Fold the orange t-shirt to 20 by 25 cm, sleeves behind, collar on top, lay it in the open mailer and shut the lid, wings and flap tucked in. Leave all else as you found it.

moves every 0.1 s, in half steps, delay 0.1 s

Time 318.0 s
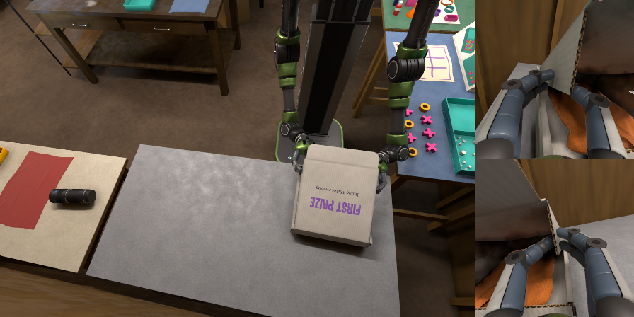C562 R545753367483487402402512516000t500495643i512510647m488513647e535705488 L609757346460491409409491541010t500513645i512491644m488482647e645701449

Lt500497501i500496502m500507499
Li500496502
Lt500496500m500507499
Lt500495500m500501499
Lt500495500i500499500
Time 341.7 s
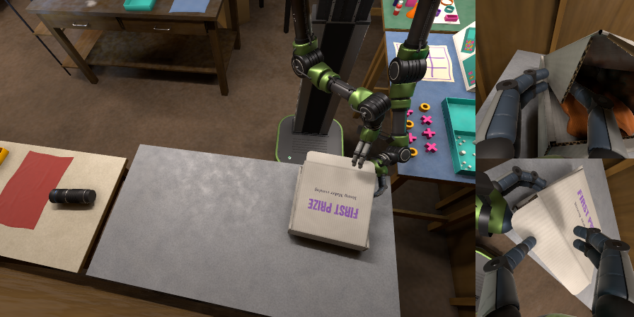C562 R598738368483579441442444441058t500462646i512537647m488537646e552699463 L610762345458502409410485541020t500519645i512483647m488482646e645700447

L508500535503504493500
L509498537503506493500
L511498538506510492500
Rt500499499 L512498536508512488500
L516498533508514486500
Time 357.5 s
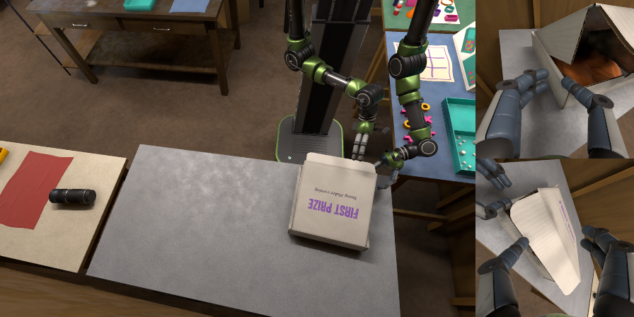C562 R597738371479550416458418461082t500450646i512549647m488548647e547703477 L620766355440529425422499562020t500519645i512483647m488482646e649702455

hold
hold
hold
R499502497
R499504497
R498506495
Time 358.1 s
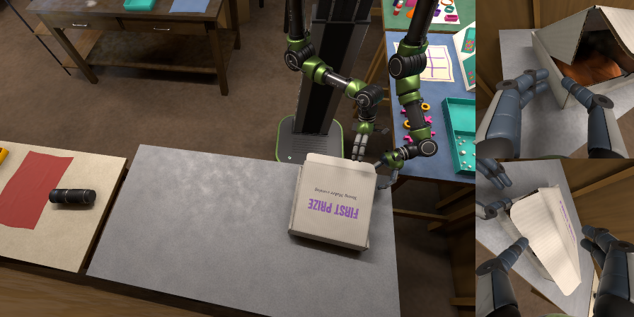C562 R597739371479550416458418461082t500449645i512549647m488548647e547703477 L620766355440529425422499562020t500519645i512483647m488482646e649702455

R499508493t500500501
R497510492
R497512492
R498512490t500501500
R496512489t500501500
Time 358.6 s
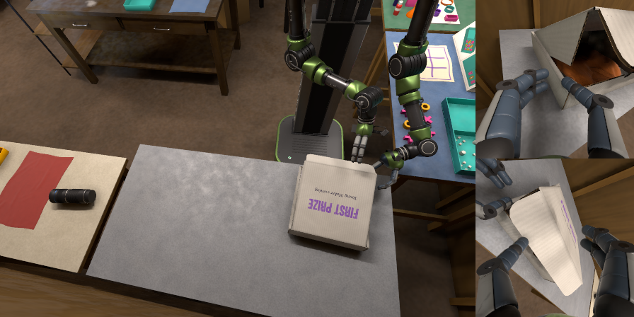C562 R597740370479551416458418461083t500449646i512549647m488548647e547703477 L620766355440529425422499562020t500519645i512483647m488482646e649702455

R497512488
R497512488
R497510488 Lt500498500
R497510488
R496510485
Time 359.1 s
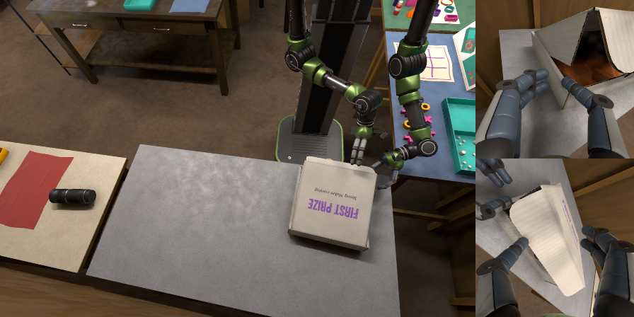C562 R597743369479551416458418461082t500449645i512549647m488548647e547703476 L620766355440529425422499562020t500519645i512483647m488482646e649702455

R496510485t500501500
R496510485
R496510485t500502501
R496508485
R497508488
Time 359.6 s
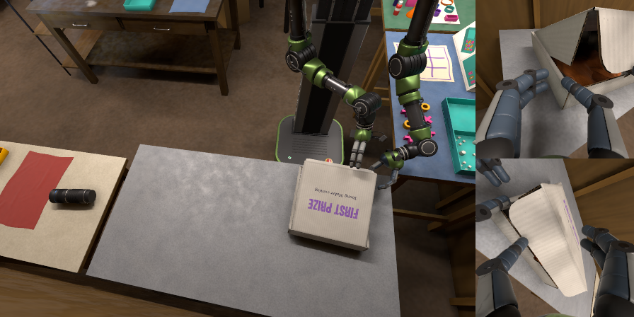C562 R596744367479551416458418461083t500449645i512549647m488548647e548702475 L620766355440529425422499562020t500519646i512483647m488482646e649702455

R497506488t500503500
Rt500503500
R497502492
hold
hold
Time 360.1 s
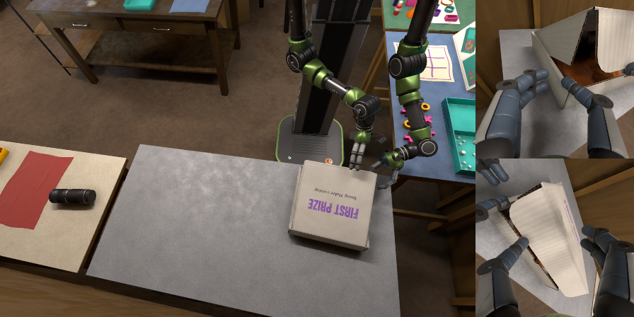C562 R596745365479551416458418461082t500450646i512549647m488548647e548702474 L620766355440529425422499562020t500519646i512483647m488482646e649702455

R499500493
R497502492500500500500
R498502490
R496502489503500499500
R497504488504500500500
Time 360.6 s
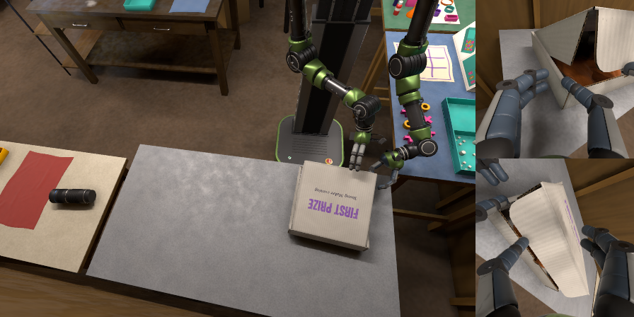C562 R596746365479551417458419460082t500450646i512549647m488548647e548702473 L620766355440529425422499562020t500519646i512483647m488482646e649702455

R497504488504500500500
R498504486504500500500
R495504487505502498500t500503500
R496504485507502499500
R496504485507502499500
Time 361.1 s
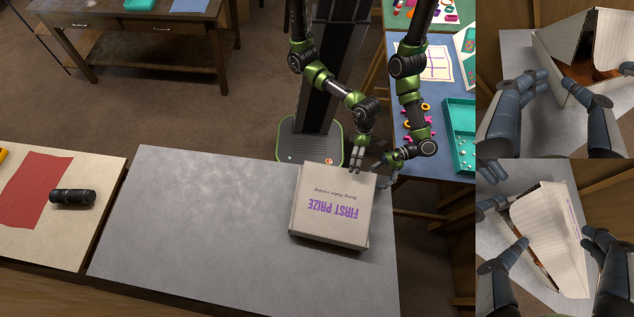C562 R595747363480555419457421457082t500450645i512549647m488548647e549701471 L620766355440529425422499562020t500519646i512483647m488482646e649702455

R496504485507500499500
R496504485507500499500
R496504485505500498500
R496504485505500498500
R496504485505500498500t500502501 Lt500499499
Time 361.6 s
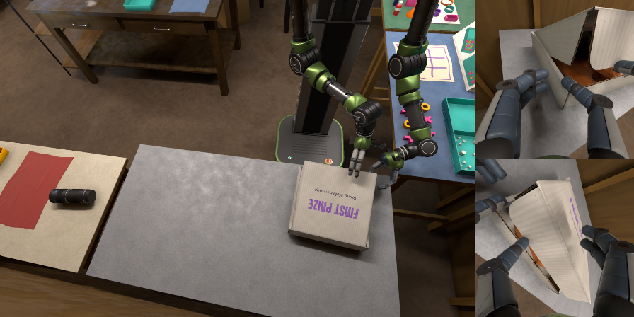C562 R595748361480560423456424452081t500450645i512549647m488548647e550700468 L620766355440529425422499562020t500519646i512483647m488482646e649702455

R496502485507500499500
R495502487508500497500
R495502487508500497500
R495502487507502499500 Lt500498500
R495502487505502498500
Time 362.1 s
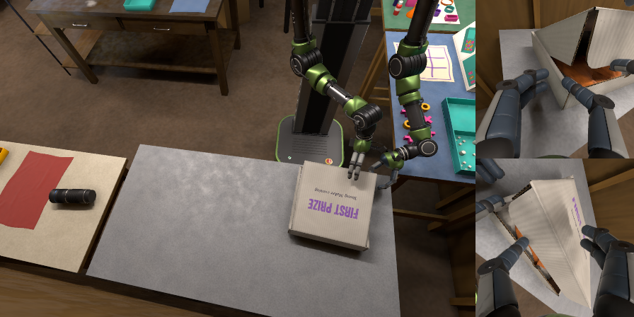C562 R594748359482565426455428448082t500450646i512549647m488548647e551699465 L620766355440529425422499562020t500520645i512483647m488482646e649702455

R496502489504500500500
R498502490503500499500
Rt500503500 Lt500498500
hold
hold
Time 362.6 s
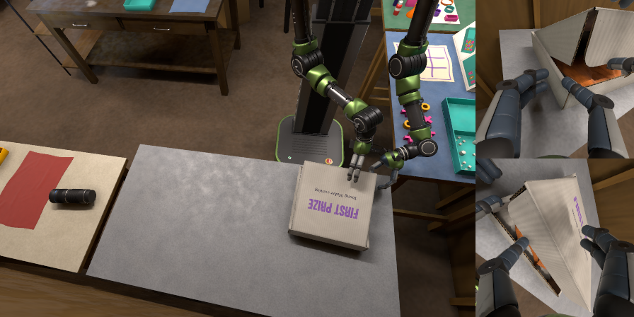C562 R594749358482567428454430445082t500450646i512549647m488548647e552698462 L620766355440529425422499562020t500519645i512483647m488482646e649702455

Rt500502500
Lt500498500
hold
Rt500503500i500498500m500498500
R499502497502500501500t500506500i500495500m500495500
R499502497503500499500
R501504498505500498500
R499504497505500498500
R499504497507500499500t500508500i500496500m500496500
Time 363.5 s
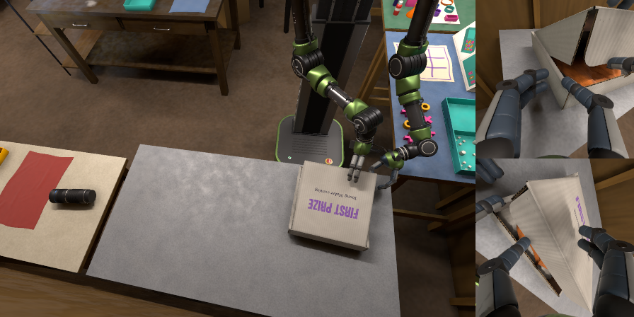C562 R594749358483569430454431444075t500453645i512544647m488544647e552698461 L620766355440529425422499562020t500519646i512483647m488482646e649702455

R501504498507502499500i500496500m500496500
R501504498507502499500i500496500m500496500
R499504497507500499500
R499504497507500499500
R501504498507500499500t500507500i500496500m500495500
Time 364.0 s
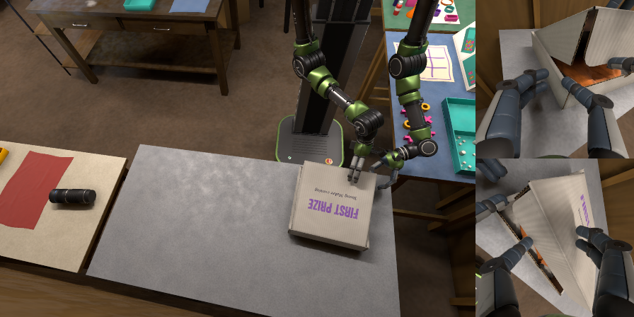C562 R594750358483573434453435440067t500457645i512540647m488540646e553697459 L620766355440529425422499562020t500519646i512483647m488482646e649702455

R501506498508500497500
R501506498508500497500
R501508498508500497500m500494500 Lt500498500
R501508498508500497500
R501508498
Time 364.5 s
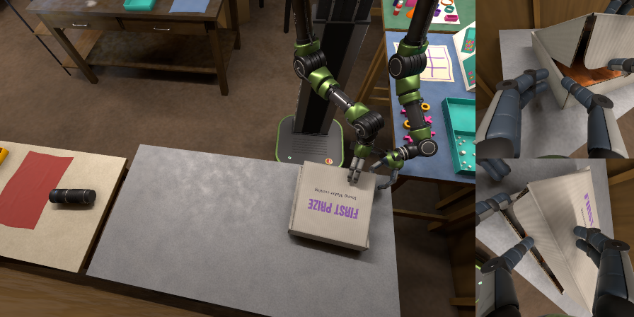C562 R595751358484577438452439437063t500458646i512537647m488540646e553696457 L620766355440529425422499562020t500519646i512483647m488482646e649702455

R503508499508500497500
R503510499508500497500
R502510496508500497500
R502512496508500497500
R500512496508500497500
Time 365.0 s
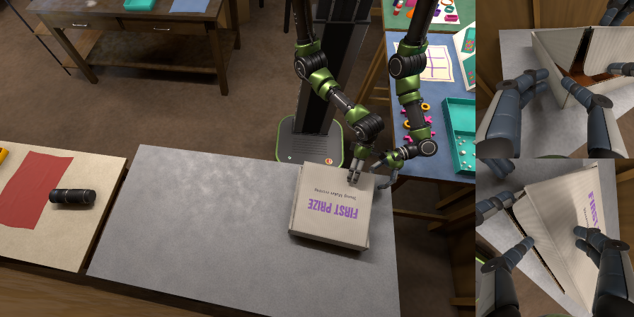C562 R595753359485580442451443434063t500459646i512537647m488540646e554695455 L620766355440530425422499562020t500519646i512483647m488482646e649702455

R500512496508500497500
R501512494508500497500
R501512494508500497500
R500510496509500495500
R500510496509500495500
